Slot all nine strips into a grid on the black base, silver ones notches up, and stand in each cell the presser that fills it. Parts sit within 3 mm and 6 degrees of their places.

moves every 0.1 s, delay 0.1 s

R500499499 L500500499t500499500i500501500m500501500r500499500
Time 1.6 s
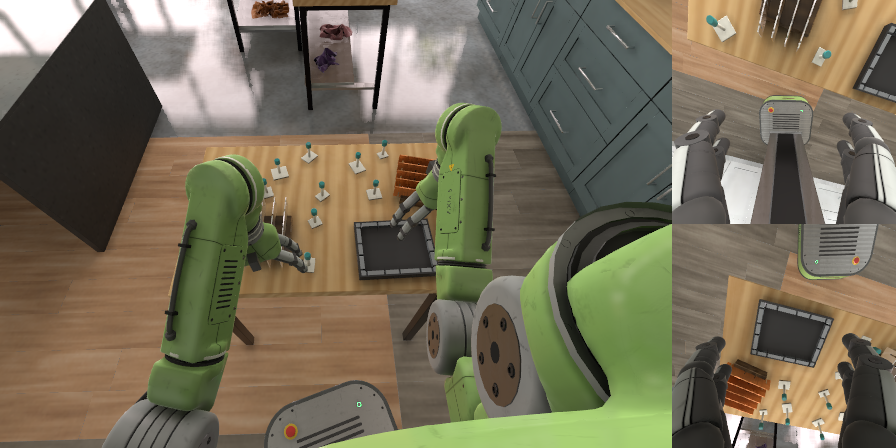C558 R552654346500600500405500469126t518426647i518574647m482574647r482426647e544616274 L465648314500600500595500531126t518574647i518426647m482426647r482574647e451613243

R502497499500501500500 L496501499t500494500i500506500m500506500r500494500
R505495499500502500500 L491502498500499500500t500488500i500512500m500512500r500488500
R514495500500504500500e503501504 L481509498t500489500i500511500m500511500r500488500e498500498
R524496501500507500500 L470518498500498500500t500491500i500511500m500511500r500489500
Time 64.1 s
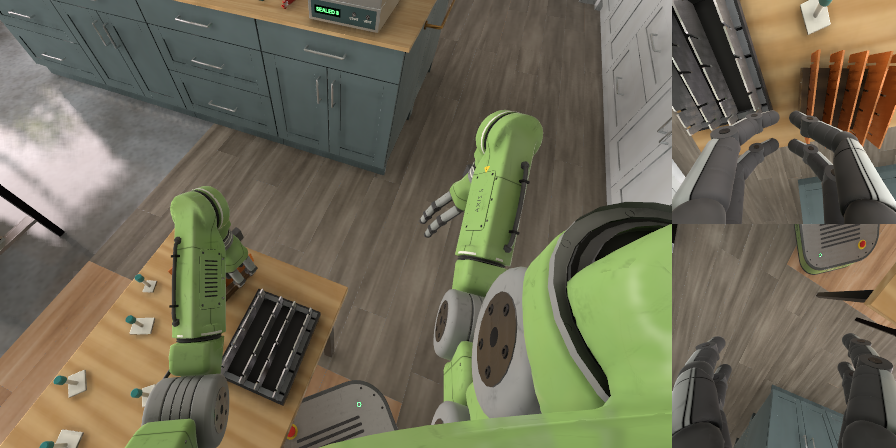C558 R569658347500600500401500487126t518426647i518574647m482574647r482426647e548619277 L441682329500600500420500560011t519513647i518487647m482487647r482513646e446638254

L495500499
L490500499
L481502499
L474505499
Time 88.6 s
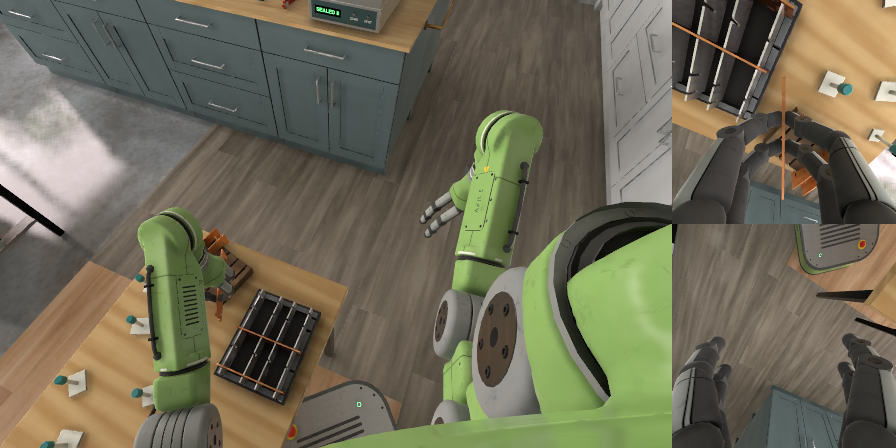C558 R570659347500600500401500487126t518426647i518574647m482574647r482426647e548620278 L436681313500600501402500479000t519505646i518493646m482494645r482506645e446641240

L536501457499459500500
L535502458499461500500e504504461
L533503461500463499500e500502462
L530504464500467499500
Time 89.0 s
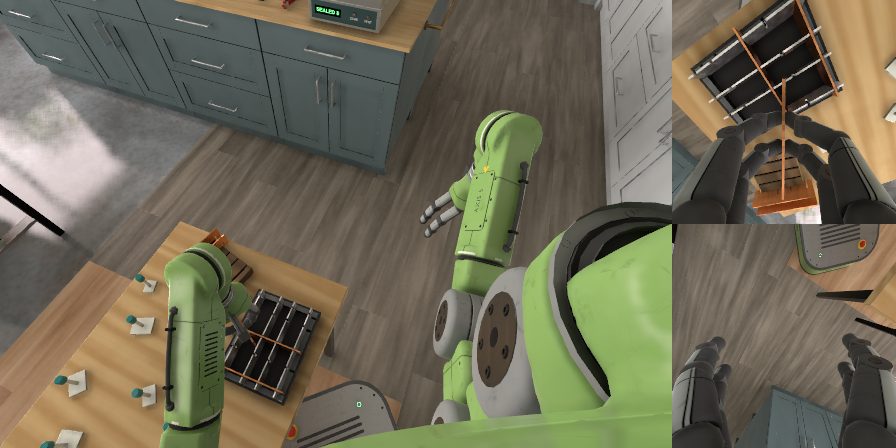C558 R569658348500600500401500487126t518426647i518574647m482574647r482426647e548619278 L451681295499600501432500427000t519505646i518493646m482494645r482506645e448643223

L526505468499471499500
L522505473499475499500
L517507478500480499500
L512510485500486499500
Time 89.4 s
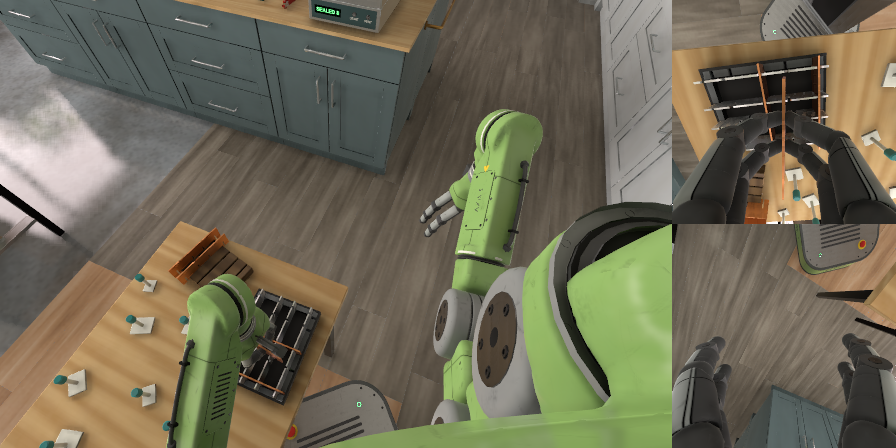C558 R569658348500600500401500487126t518426647i518574647m482574647r482426647e548619278 L459683286499600501456500410000t519505646i518493646m482494645r482506645e445645213

L507512490500491499500
L504510495
L501507498
hold
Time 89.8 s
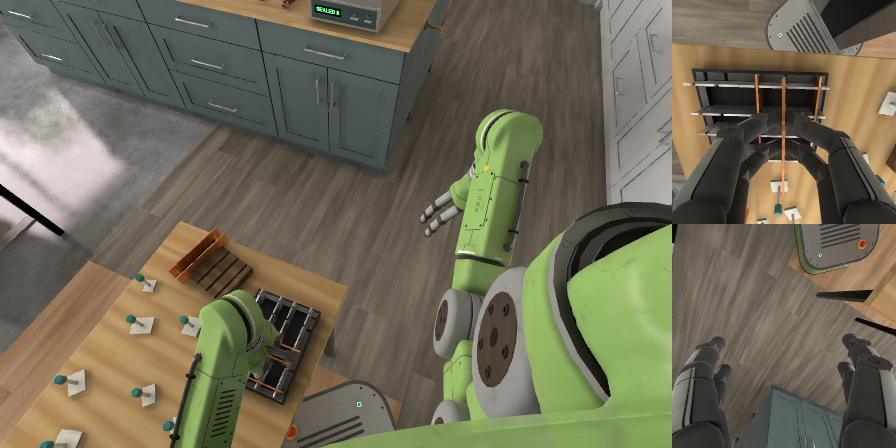C558 R569658348500600500401500487126t518426647i518574647m482574647r482426647e548619278 L461687283500600501464500407000t519505646i518493646m482494645r482506645e444646211

hold
hold
L499502498501501500500
L499505498501502499500
L499508498
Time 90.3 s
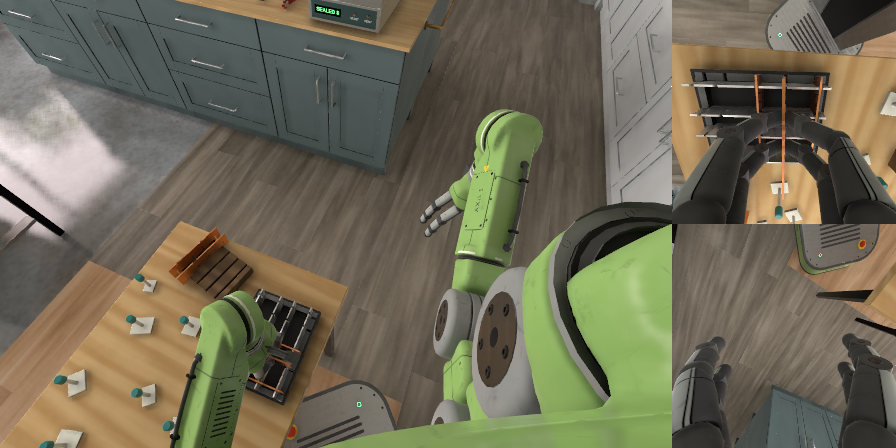C558 R569658348500600500401500487126t518426647i518574647m482574647r482426647e548619278 L461688283500600501463501407000t519505646i518493646m482494645r482506645e444646210

L499510498
L500511499501500500500
L500511499
L500510499
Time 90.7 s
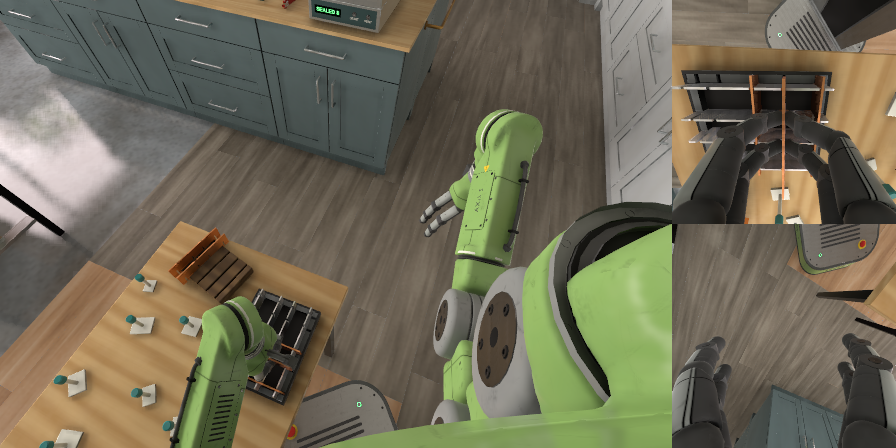C558 R569658348500600500401500487126t518426647i518574647m482574647r482426647e548619278 L461693283501600502462502408000t519505646i518493646m482494645r482506645e444646208

L499509499
L499507499
L500507499
L500506499
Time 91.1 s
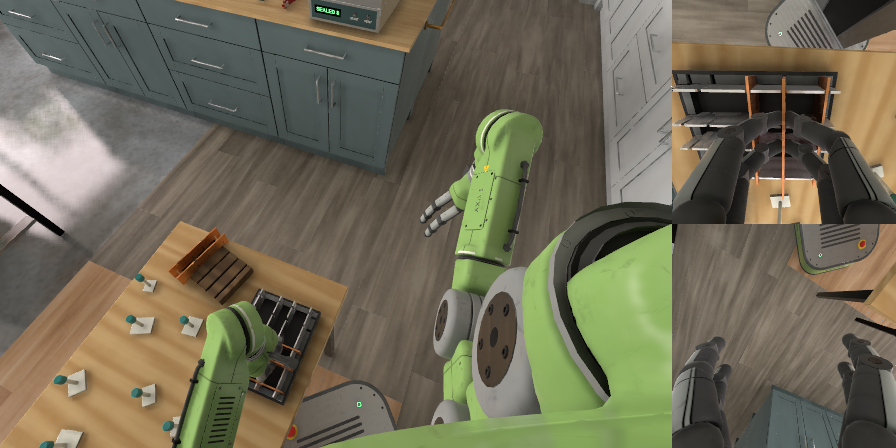C558 R569658348500600500401500487126t518426647i518574647m482574647r482426647e548619278 L461697283501600502462502408000t519505646i518493646m482494645r482506645e444646207

L500506499
hold
hold
hold
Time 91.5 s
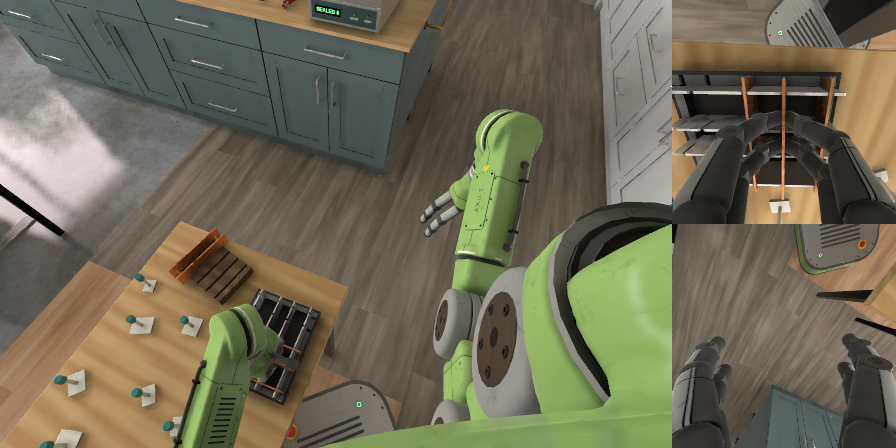C558 R569658348500600500401500487126t518426647i518574647m482574647r482426647e548619278 L461698283501600502462502408000t519505646i518493646m482494645r482506645e444646207

L500504499
L500509499t500482489i500527483m500526484r500475485
L500508499t500494497i500510496m500510496r500491496
L499504499t500501500i500499500m500499500r500501500
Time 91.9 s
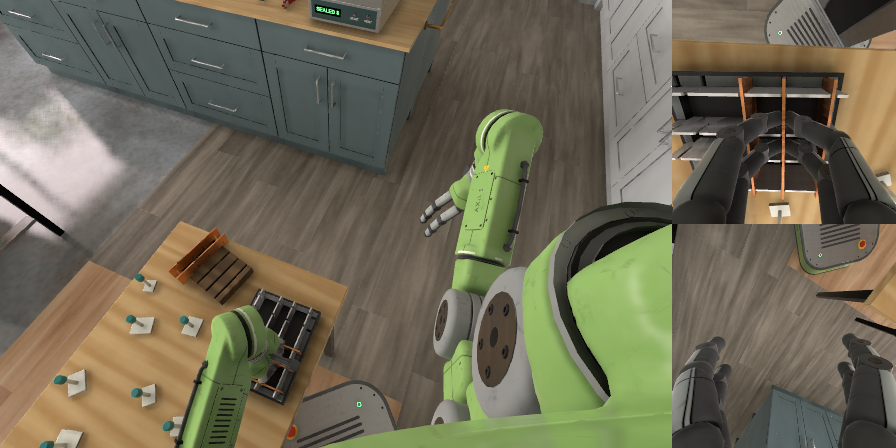C558 R569658348500600500401500487126t518426647i518574647m482574647r482426647e548619278 L461701283501600502462502408000t519506646i518493646m482493646r482507645e443646207

Lt500501500
Lt500501500i500498500m500498500r500501500
Lt500502500i500499500m500499500r500502500
Lt500503500i500498500m500498500r500502500
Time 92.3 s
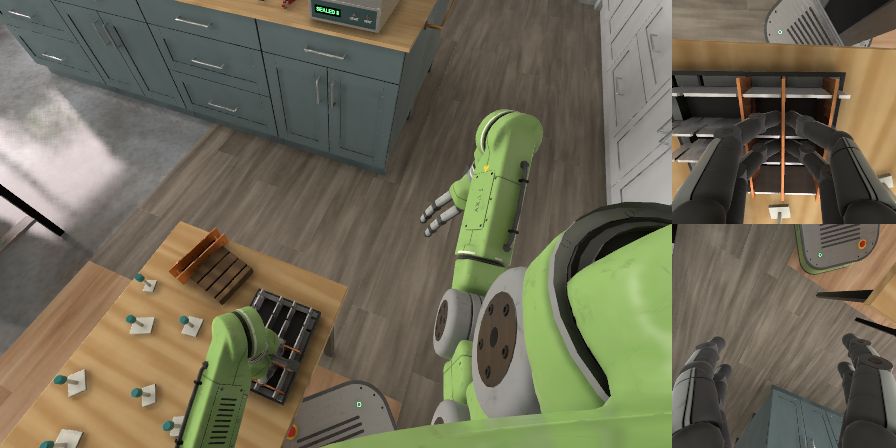C558 R569658348500600500401500487126t518426647i518574647m482574647r482426647e548619278 L461701283501600502462502408002t519508646i518490646m482490646r482509646e443646207

L500499499t500502500
L500494499
L500487499t500502500i500499500m500498500r500502500
L500478500i500499500
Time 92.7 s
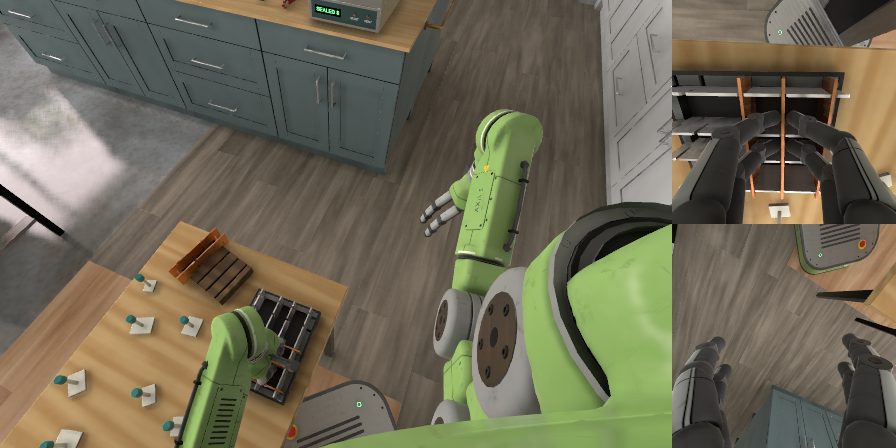C558 R569658348500600500401500487126t518426647i518574647m482574647r482426647e548619278 L461698283501600502462502408007t519511646i518488646m482489646r482511646e443646207

L498473501500501500500t500502500i500499500r500503500
L492476508500507500500r500502501
L485483516499515500500t500501501m500499501
L476489527499523500500
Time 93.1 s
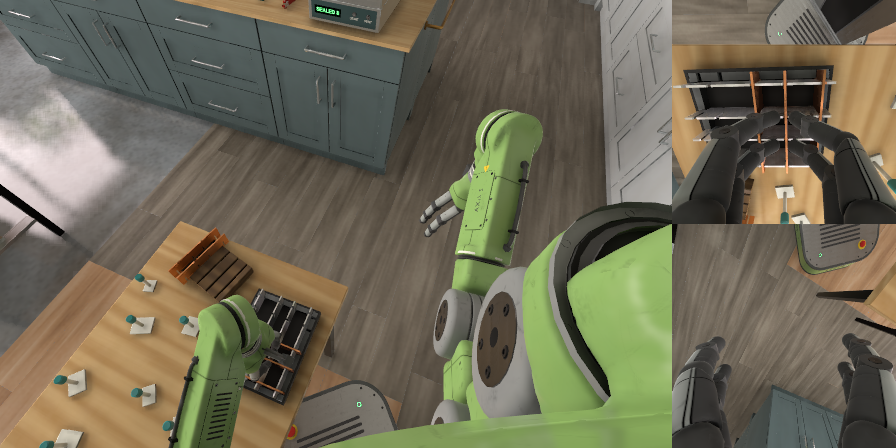C558 R569658348500600500401500487126t518426647i518574647m482574647r482426647e548619278 L458690286501600502453502412009t519513646i518488646m482488646r482513646e446646211

L469492535500530501500i500499500
L464494540500535501500
L461495543500538501500
L459496545500539501500
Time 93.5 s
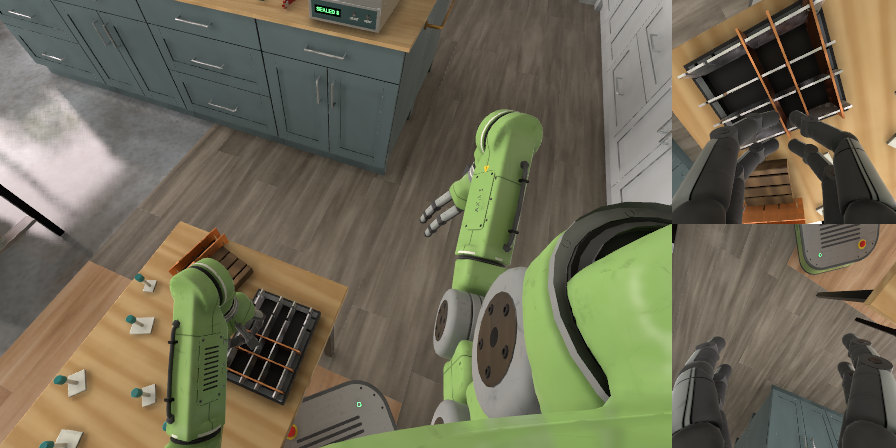C558 R569658348500600500401500487126t518426647i518574647m482574647r482426647e548619278 L442687304502600500415502448010t519513647i518487646m482487647r482513647e448646228

L458498545500540501500
L459499545501540501500
L460500544501539502500
L463501541501537502500
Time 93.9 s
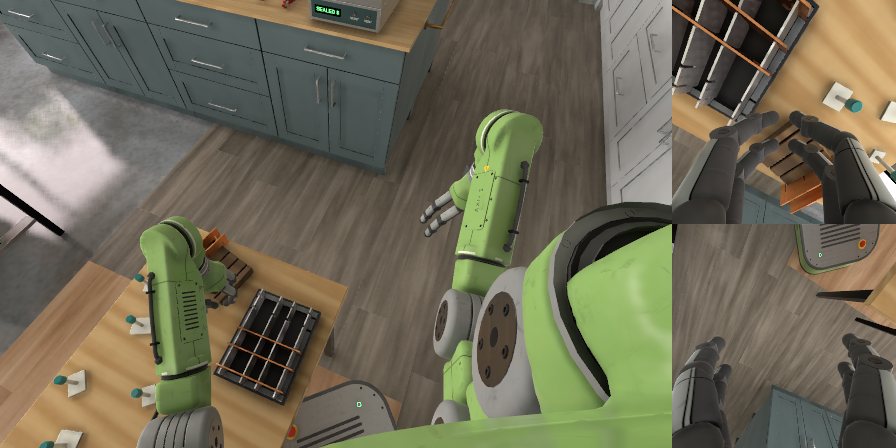C558 R570658347500600500401500487126t518426647i518574647m482574647r482426647e548619277 L428687320502600499400501493011t519513647i518487646m482487647r482513647e444642248

L465501539501534501500
L468502535501531501500
L472503530502527501500
L477504525502523501500
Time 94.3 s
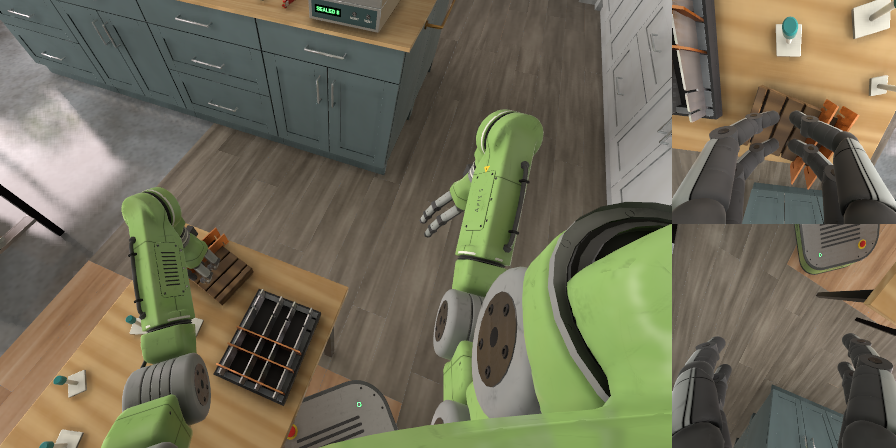C558 R570658347500600500401500487126t518426647i518574647m482574647r482426647e548619277 L415688335501600499407501536011t519513647i518487646m482487647r482513647e437636263

L481504521501520501500
L485505517501516501500
L489506513501512501500
L494506508501508500500
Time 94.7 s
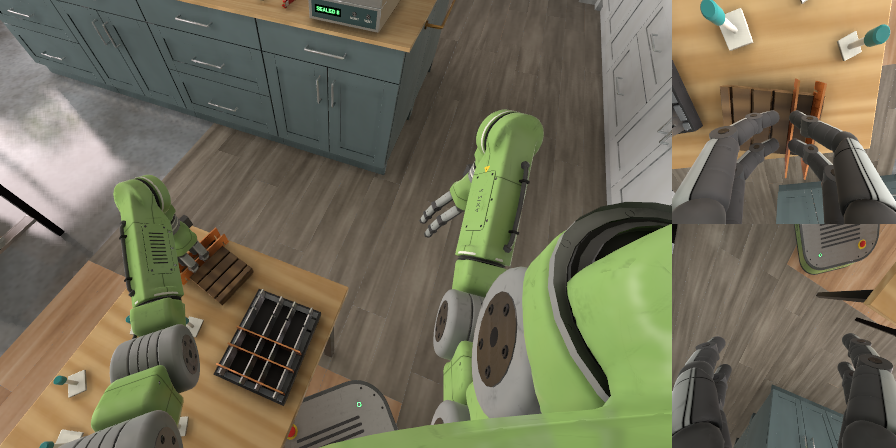C558 R570658347500600500401500487126t518426647i518574647m482574647r482426647e548619277 L408691343500600499418501557011t519513647i518487646m482487647r482513647e433632270

L497505504501504500500
hold
hold
hold
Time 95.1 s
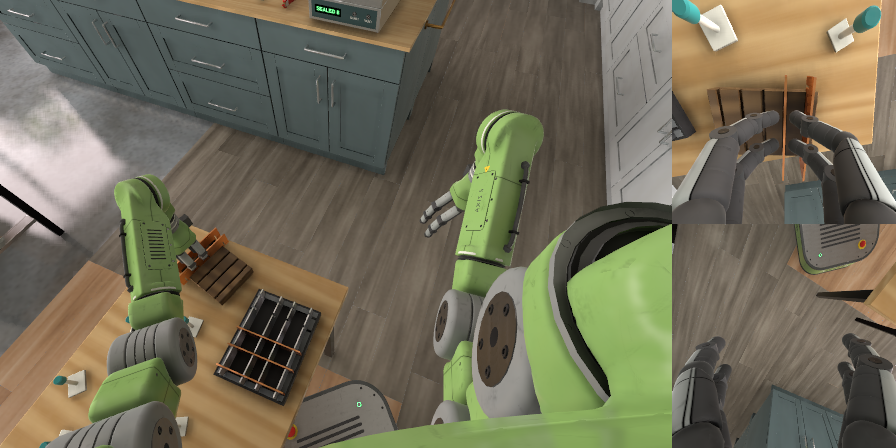C558 R570658347500600500401500487126t518426647i518574647m482574647r482426647e548619277 L407692344500600500420500560011t519513647i518487646m482487647r482513647e433632271

L499503499
L499507499
L499510499
L499511499
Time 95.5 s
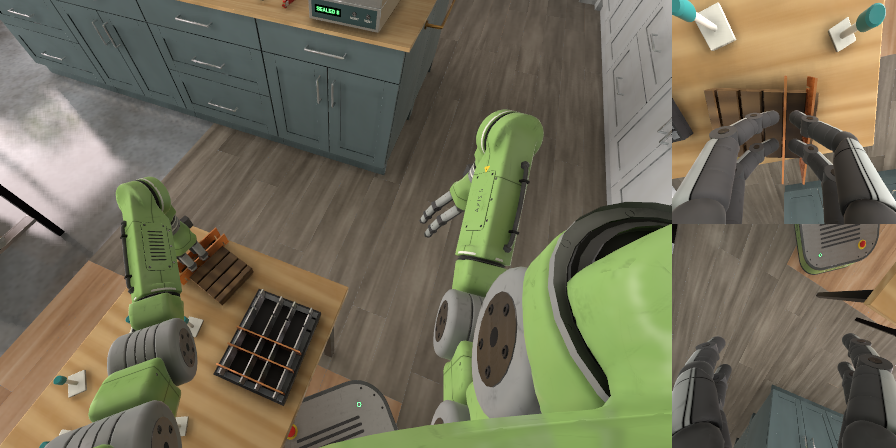C558 R570658347500600500401500487126t518426647i518574647m482574647r482426647e548619277 L407695344500600500420500560011t519513647i518487646m482487647r482513647e433632271

L500510499
L500509499t500496499i500502500m500504499r500497500
L500505499t500494500i500504501m500506500r500495500
L500502499i500504500r500495500
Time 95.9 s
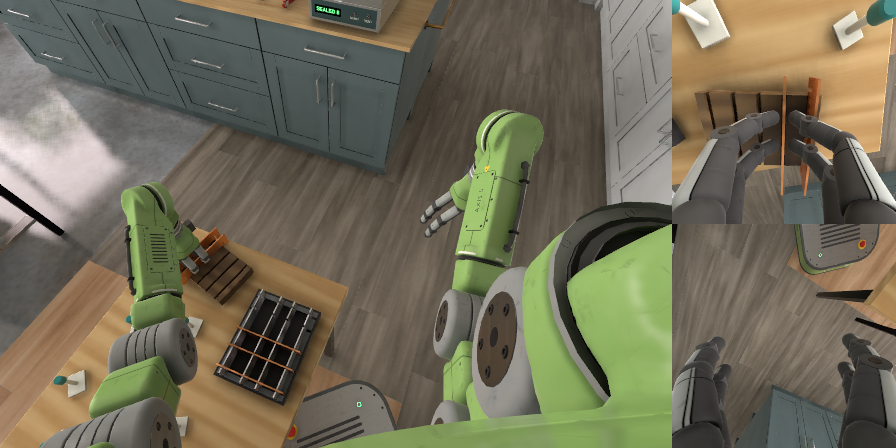C558 R570658347500600500401500487126t518426647i518574647m482574647r482426647e548619277 L407698344500600500420500560006t519510647i518488647m482490647r482511647e432633272

Lt500495500i500505500m500505500r500495500
Lt500499500i500506500m500501500r500495500
Lm500501499
L500500499t500489495i500513493m500516492r500486493
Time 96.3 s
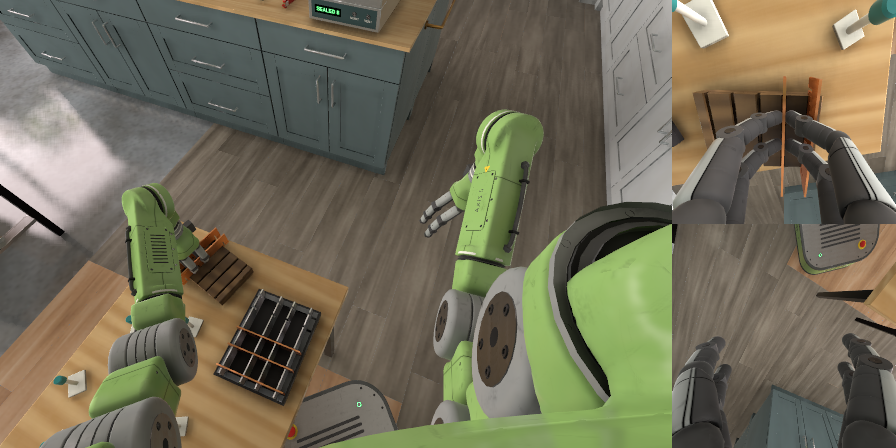C558 R570658347500600500401500487126t518426647i518574647m482574647r482426647e548619277 L407698344500600500420500560000t519508647i518492648m482491647r482508648e432633272

Lt500479488i500526483m500529483r500473483
Lt500472483i500535474m500538474r500464474
L499496499t500474484i500535476m500537475
L500490499r500466476
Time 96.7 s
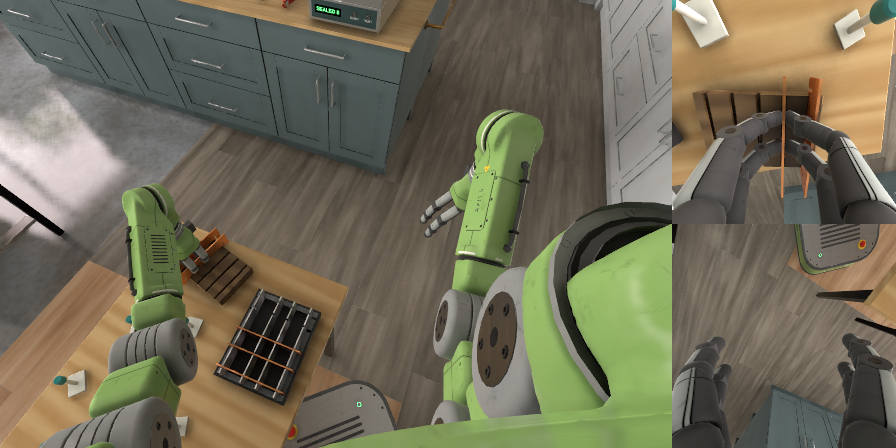C558 R570658347500600500401500487126t518426647i518574647m482574647r482426647e548619277 L406698344500600500420500560000t519505646i518493646m482493646r482506646e433633271

L500481499
L500471499
L503468497500498500500
L508471495500493500500
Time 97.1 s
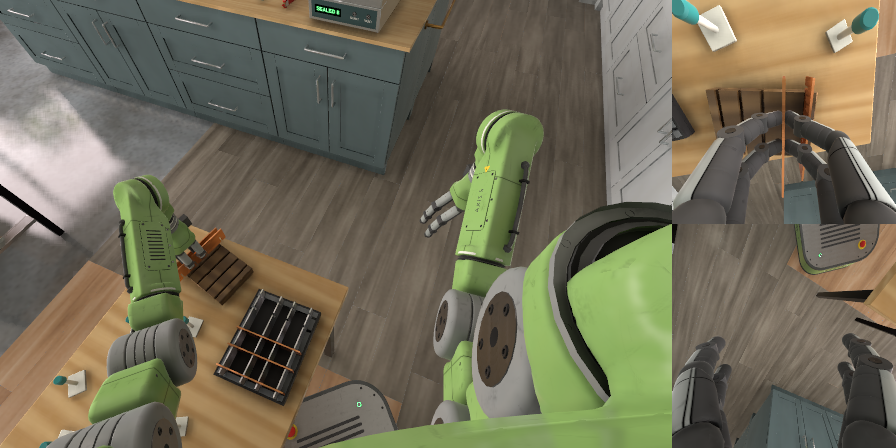C558 R570658347500600500401500487126t518426647i518574647m482574647r482426647e548619277 L407688344500600500419499559000t519505646i518493646m482493646r482506646e433632271

L518480488500486500500
L529487482500477500500
L539492476499469499500
L545494473499463499500
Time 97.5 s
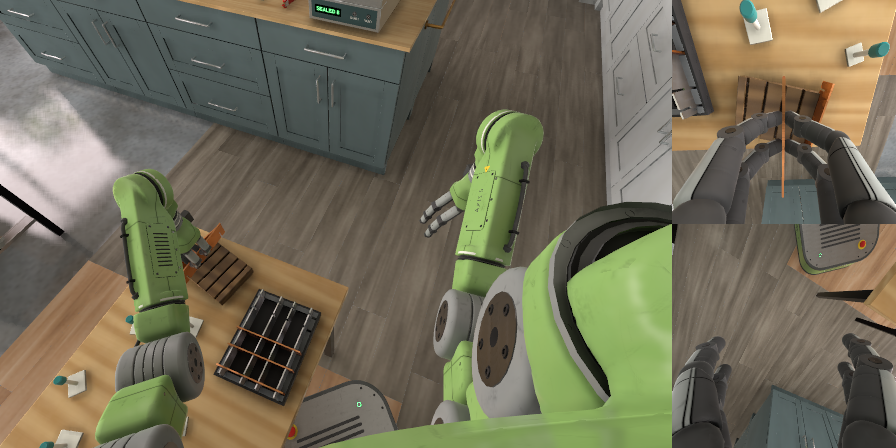C558 R570658347500600500401500487126t518426647i518574647m482574647r482426647e548619277 L417682338500600501406499533000t519505646i518493646m482493646r482506646e438635264

L548496471500460499500
L549498470500459500500
L549499470499459499500
L549500470499459499500
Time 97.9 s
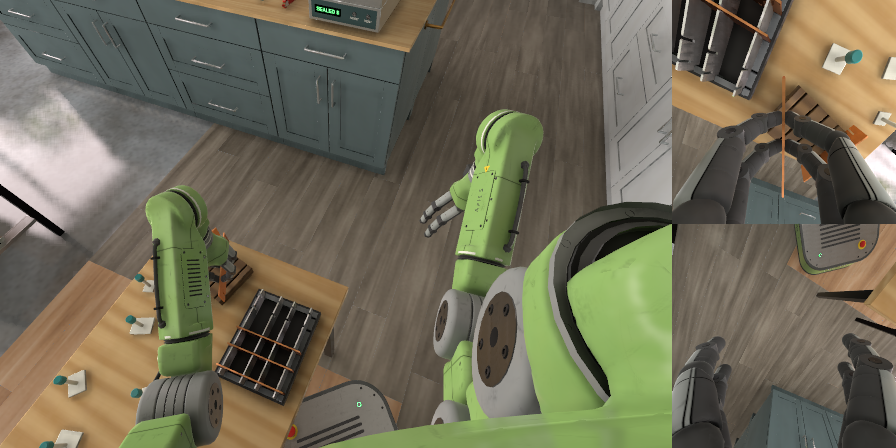C558 R570658347500600500401500487126t518426647i518574647m482574647r482426647e548619277 L437681326499600501403499477000t519505646i518493646m482493646r482506646e445640252

L548501470499460499500
L547502471499461499500
L543503474500464499500
L539504476500467499500m500535476r500465475
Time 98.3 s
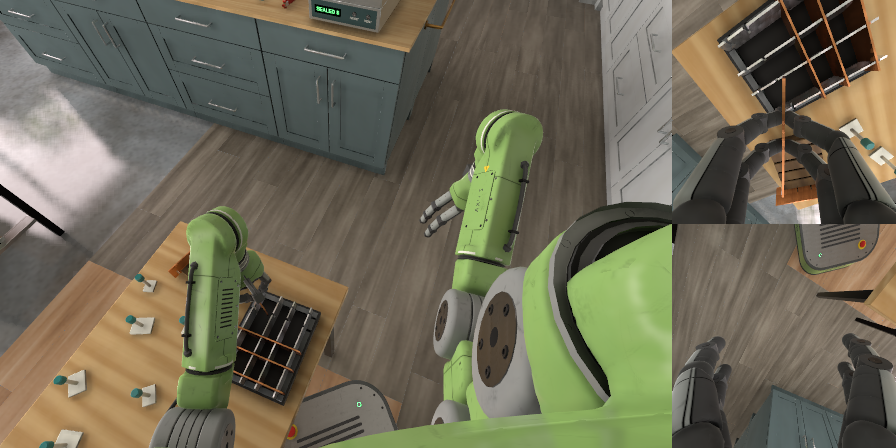C558 R569658347500600500401500487126t518426647i518574647m482574647r482426647e548619278 L455681315499600501428500430000t519505646i518493646m482493646r482506646e449644242

L534505478500472499500
L529505481499476499500
L522507486499481499500
L516509490500486499500
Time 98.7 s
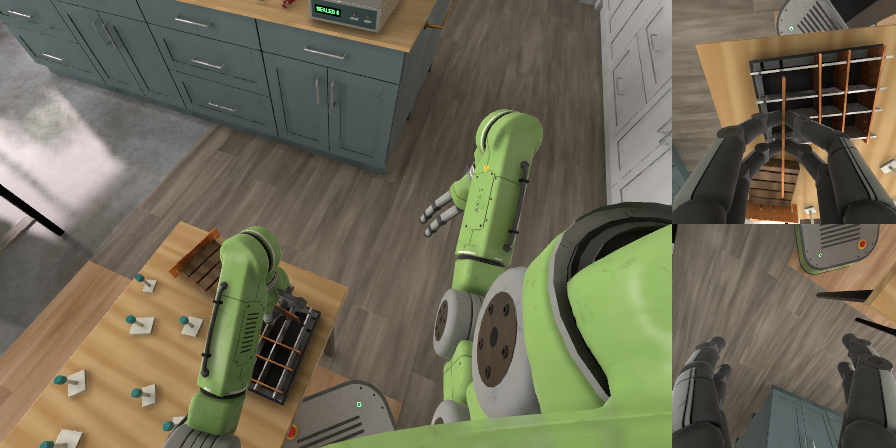C558 R569658348500600500401500487126t518426647i518574647m482574647r482426647e548619278 L467683308499600500457500410000t519505646i518493646m482493646r482506646e450646237

L510510493500492499500
L504509496
L501506498
hold
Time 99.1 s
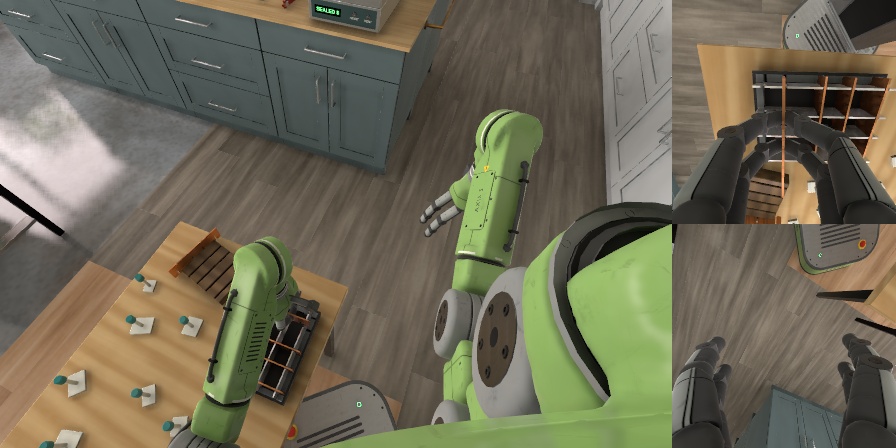C558 R569658348500600500401500487126t518426647i518574647m482574647r482426647e548619278 L470687306500600500463500407000t519505646i518493646m482493646r482506646e450648235

hold
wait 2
L498501498
L498503498
L498507498
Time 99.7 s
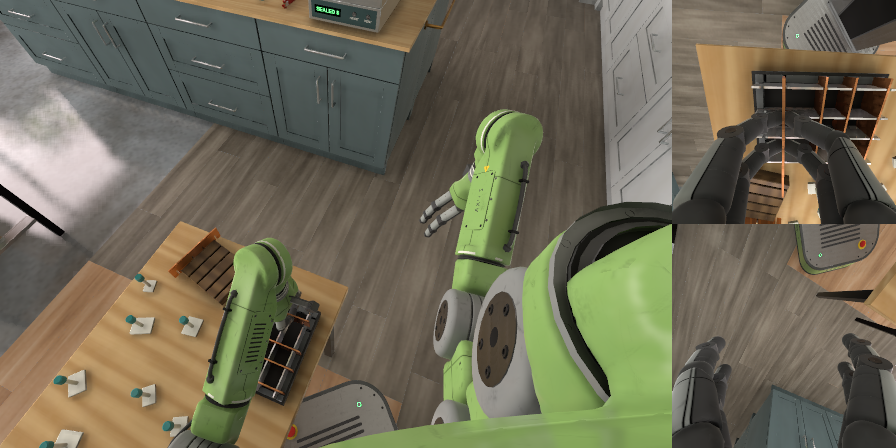C558 R569658347500600500401500487126t518426647i518574647m482574647r482426647e548619278 L469688306500600500463500407000t519505646i518493646m482493646r482506646e450648234

L500510499
L500511499
L500511499
L499510499
